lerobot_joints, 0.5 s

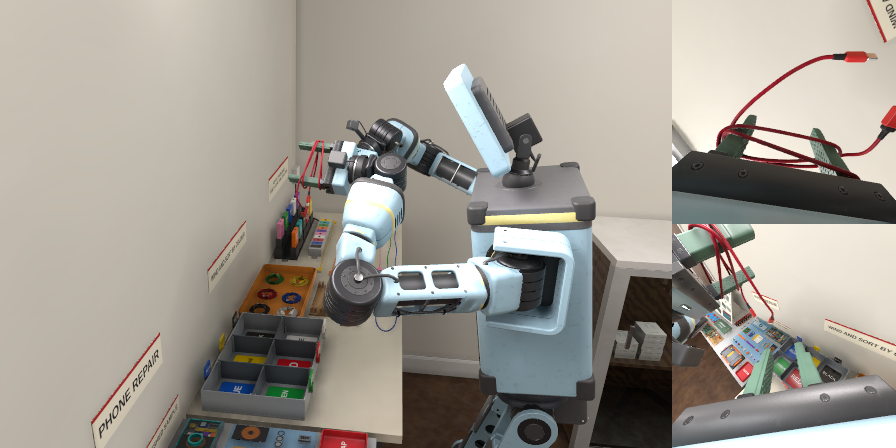R joints 111 33 -70 110 -96 53 -155, 462 27 482, 44 77 -47, 87 -50 0, 30. L joints 98 36 -55 128 -164 96 107, 502 158 563, 100 0 3, 2 71 -71, 75. Torso joints 507. Base. Camera 83 1283 872, 26 -90 -35, -96 -29 3
{"right_j1.pos": 110.8, "right_j2.pos": 33.3, "right_j3.pos": -70.1, "right_j4.pos": 110.1, "right_j5.pos": -95.9, "right_j6.pos": 52.6, "right_j7.pos": -154.5, "right_grip.pos": 28, "left_j1.pos": 98.3, "left_j2.pos": 35.7, "left_j3.pos": -54.9, "left_j4.pos": 128.0, "left_j5.pos": -163.8, "left_j6.pos": 95.5, "left_j7.pos": 107.4, "left_grip.pos": 68, "t1.pos": 506.8, "forward.pos": 0.0, "left.pos": 0.0, "turn_left.pos": 0.0}

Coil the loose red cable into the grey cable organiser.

{"right_j1.pos": 106.7, "right_j2.pos": 50.5, "right_j3.pos": -65.5, "right_j4.pos": 118.9, "right_j5.pos": -84.3, "right_j6.pos": 52.5, "right_j7.pos": -151.4, "right_grip.pos": 28, "left_j1.pos": 93.9, "left_j2.pos": 38.0, "left_j3.pos": -53.1, "left_j4.pos": 129.3, "left_j5.pos": -161.7, "left_j6.pos": 90.8, "left_j7.pos": 109.3, "left_grip.pos": 72, "t1.pos": 508.2, "forward.pos": 0.1, "left.pos": -0.1, "turn_left.pos": 0.0}
